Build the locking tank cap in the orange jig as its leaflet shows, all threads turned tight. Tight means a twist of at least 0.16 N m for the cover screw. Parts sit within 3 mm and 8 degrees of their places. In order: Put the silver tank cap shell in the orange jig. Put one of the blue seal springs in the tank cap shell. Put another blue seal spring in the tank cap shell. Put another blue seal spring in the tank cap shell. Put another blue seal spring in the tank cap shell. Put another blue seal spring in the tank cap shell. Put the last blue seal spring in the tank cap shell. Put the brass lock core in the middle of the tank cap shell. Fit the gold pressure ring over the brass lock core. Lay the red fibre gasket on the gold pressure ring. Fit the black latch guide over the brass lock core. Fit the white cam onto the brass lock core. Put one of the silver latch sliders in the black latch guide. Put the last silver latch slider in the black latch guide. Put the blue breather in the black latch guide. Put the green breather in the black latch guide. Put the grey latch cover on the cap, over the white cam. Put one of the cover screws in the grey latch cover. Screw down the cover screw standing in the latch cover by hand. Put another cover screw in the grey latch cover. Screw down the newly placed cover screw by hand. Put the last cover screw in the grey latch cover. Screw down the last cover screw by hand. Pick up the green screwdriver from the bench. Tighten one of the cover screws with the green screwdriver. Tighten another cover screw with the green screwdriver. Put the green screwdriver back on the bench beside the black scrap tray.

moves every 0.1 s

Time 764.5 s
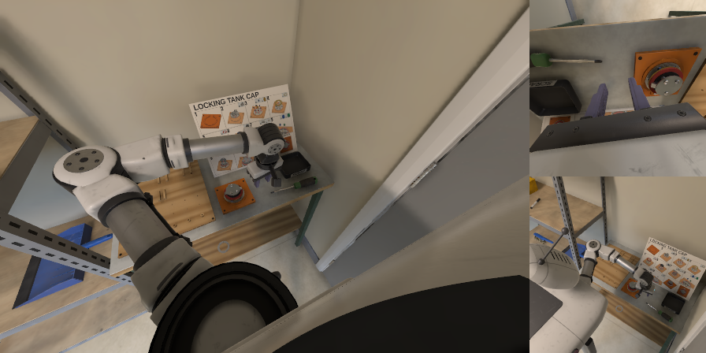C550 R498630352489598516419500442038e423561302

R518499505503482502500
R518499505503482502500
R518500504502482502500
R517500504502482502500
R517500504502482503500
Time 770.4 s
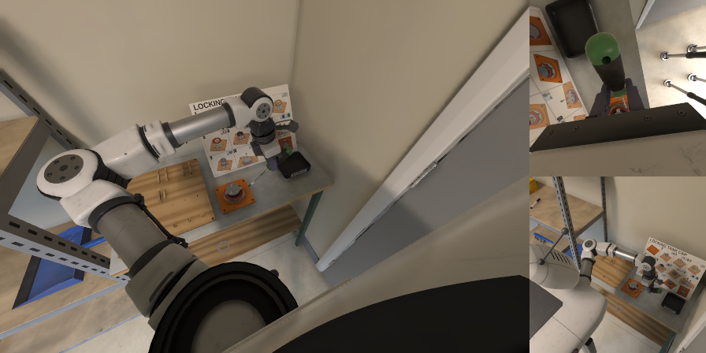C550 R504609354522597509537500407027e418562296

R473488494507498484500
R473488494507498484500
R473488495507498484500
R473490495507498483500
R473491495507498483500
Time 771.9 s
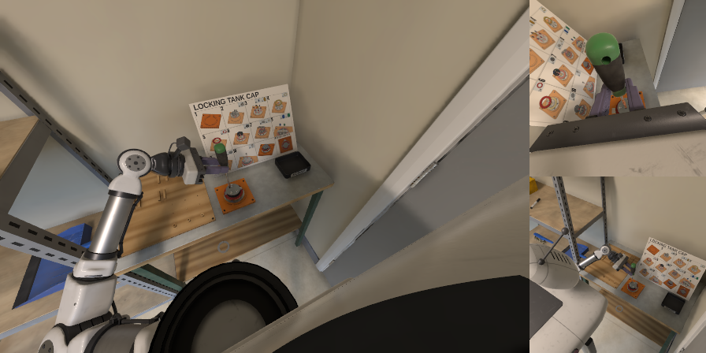C550 R469602347578547542547500412027e411615242

hold
hold
hold
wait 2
R501501506500501500500
R501502511
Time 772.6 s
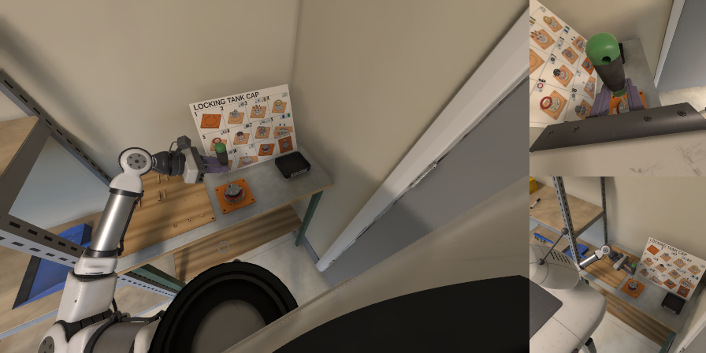C550 R469602349578547541546501411027e410615244

R501503512
R501503511501501500500
R501503506
R500505502
R499506500
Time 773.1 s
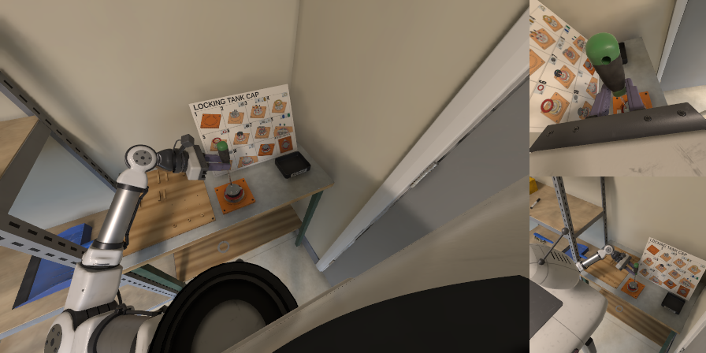C550 R469604352578547541545501411027e410615247

R500505500
R500503500500506500500
R500502499500512500500
R500501499500515500500
R501501500500516500500
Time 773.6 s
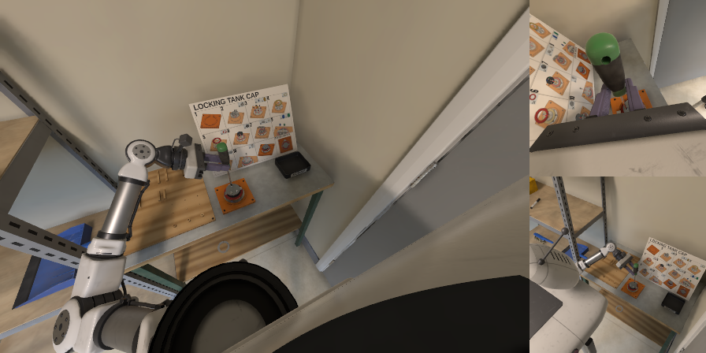C550 R469605352585546527530501405027e411615252

R501501500500516501500
R501501499500516501500
R501501499500516500500
R501501499500516500500
R501501499500516500500
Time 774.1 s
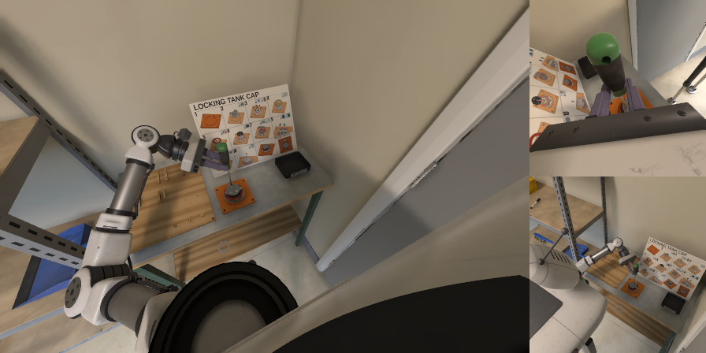C550 R469605352588547502502501400027e411610265

R501501499500517500500
R501501499500517500500
R501501499500516500500
R501501498500511500500
hold
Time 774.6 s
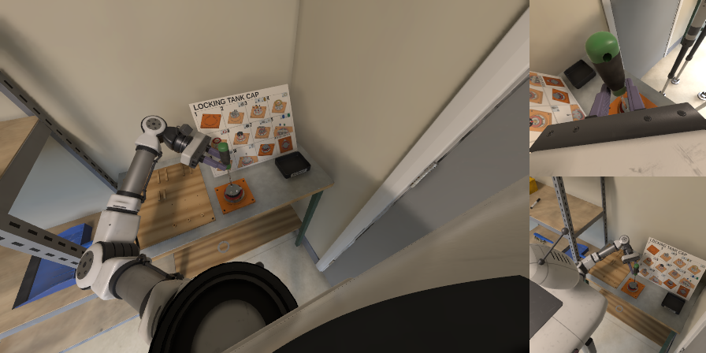C550 R469605351587547483480501402027e412606276

hold
hold
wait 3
R500501500500498500500
R500499500500495500500
R500494500500495500500
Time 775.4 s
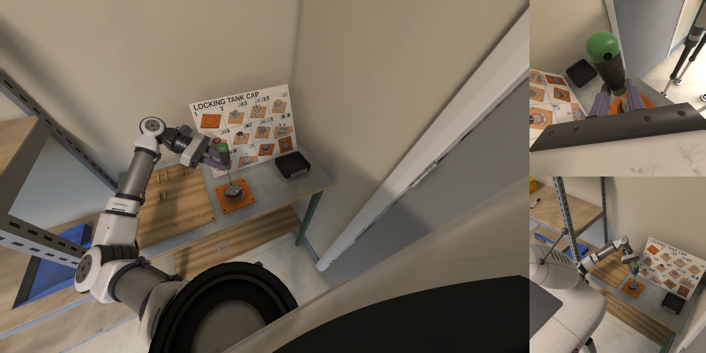C550 R469605351587547486484501401027e412607274

R501489499500495500500
R501491498500493500500
R500496497500490500500
R500499497500488500500
R501500497500488500500
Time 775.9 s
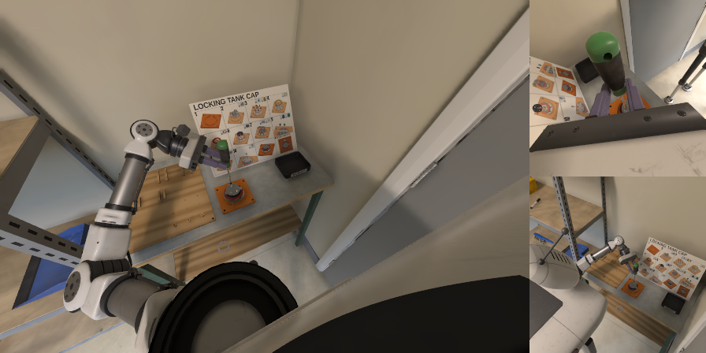C550 R470602350588547501501501400027e410608267

R501500496500488500500
R500500496499488500500
R500500497499488500500
R500500497500488499500
R500500497501488500500
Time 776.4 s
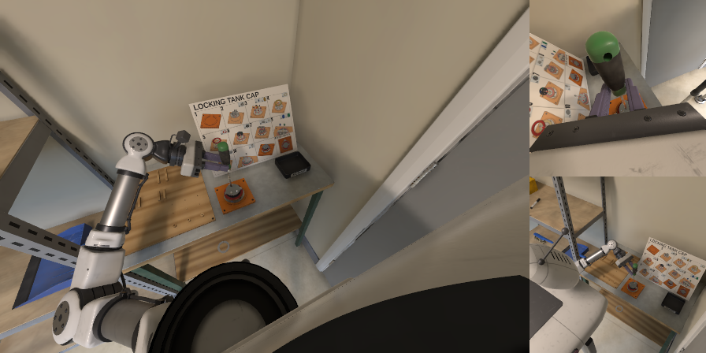C550 R470602348586546521523501403027e410613256

R500500496500488500500
R500500496500489500500
R500500497500489500500
R500500497500488500500
R499500496500488500500
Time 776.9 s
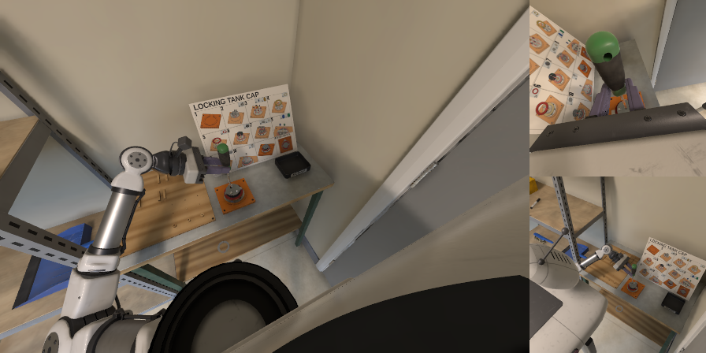C550 R470602347579547539544501410027e411616245

R499500496500488500500
R499500496500489500500
R500500497500491500500
R500500498500493500500
hold
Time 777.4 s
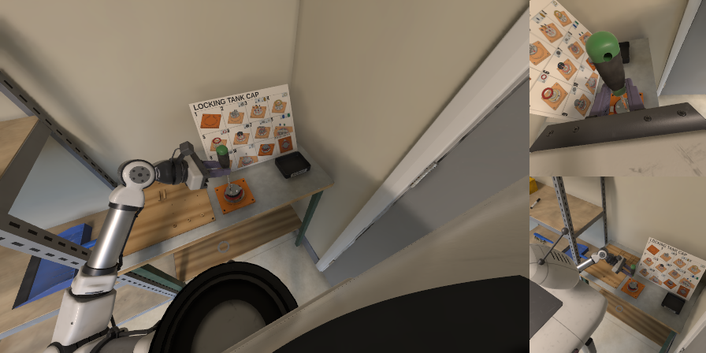C550 R470602345571547552559501419027e412617236

hold
hold
hold
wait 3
R499501497501499499500
R498503495502498498500
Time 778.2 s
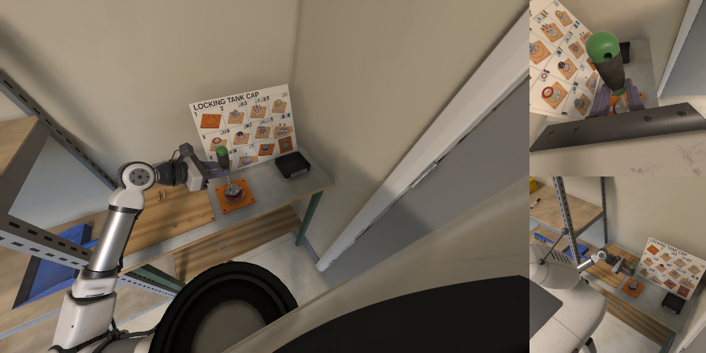C550 R470602344571546553559501419027e412618235

R499504496
R500506499
R500507500
R499506500500501500500
R500503500500506500500
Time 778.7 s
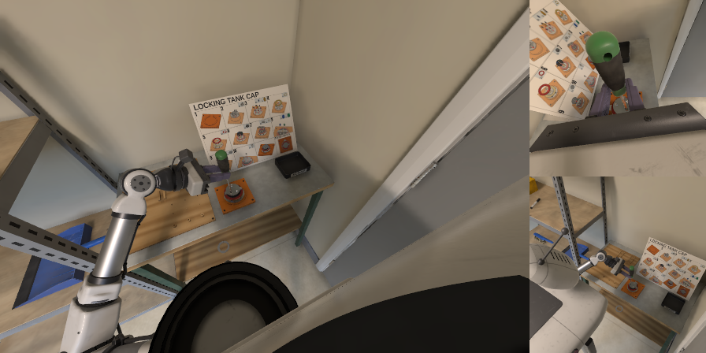C550 R469605344572544553559501419027e415621233

R500502500500512500500
R500502500500515500500
R501502500500516500500
R501501500500516501500
R501501500500516501500
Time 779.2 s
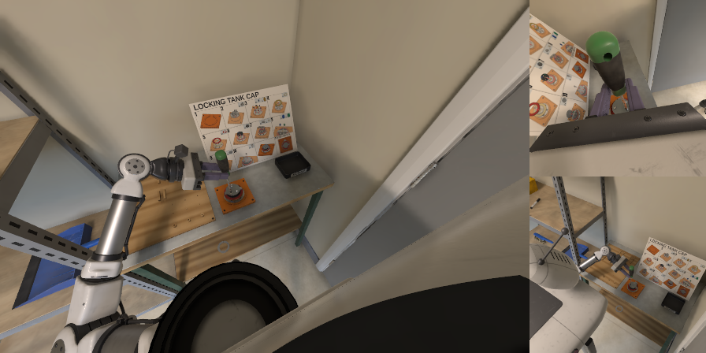C550 R469605343584544531535501406027e412619243

R501501500500515500500
R501501499500515500500
R501501499500515500500
R501501500500516500500
R501501500500516500500
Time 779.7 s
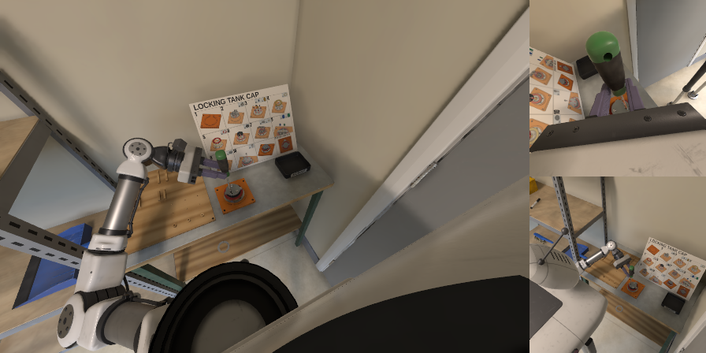C550 R469605343589544507507501400027e411615255

R501501500500515500500
R501501499501510500500
hold
hold
R501501500
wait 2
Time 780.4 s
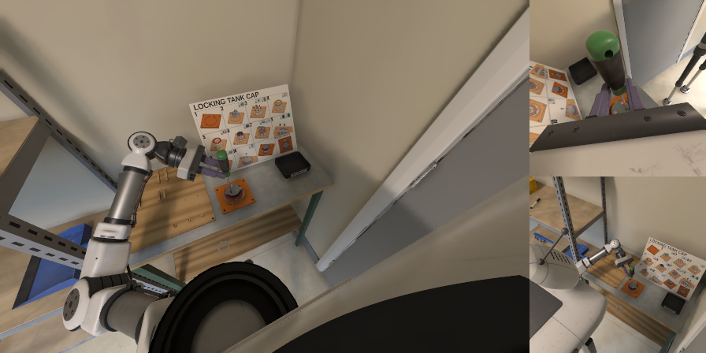C550 R469605343590544498497501400027e411613261

hold
R501500500500498500500
R500499500500495500500
R500494500500494500500
R500490500500495500500
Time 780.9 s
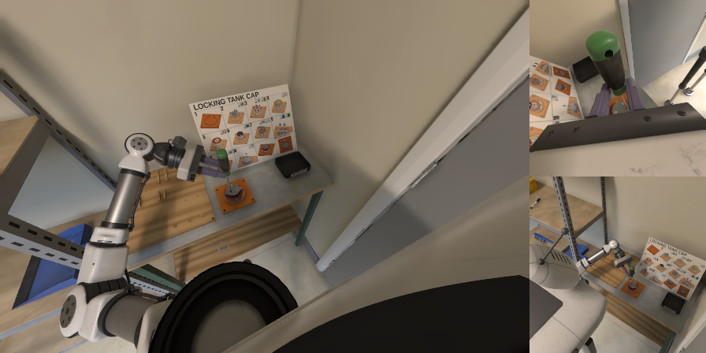C550 R469603343590544504504501400027e411614258

R500492500499494500500
R500496501500492500500
R501499502500491500500
R501500501500490500500
R500500501500489500500e499502483
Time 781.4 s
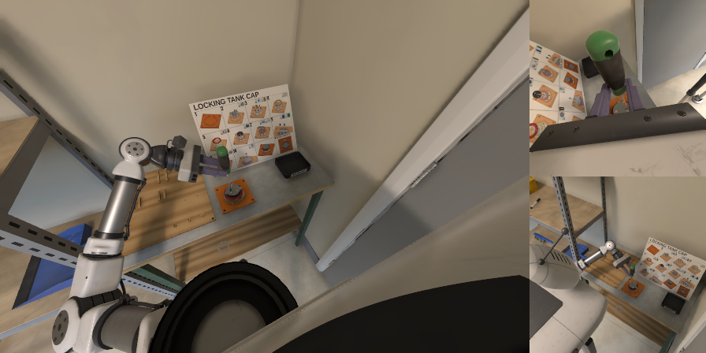C550 R470602344588545518520501402027e410614253

R499500501500489500500
R499500502500489500500
R500500502500489500500
R500500501500489500500
R500500501500489500500
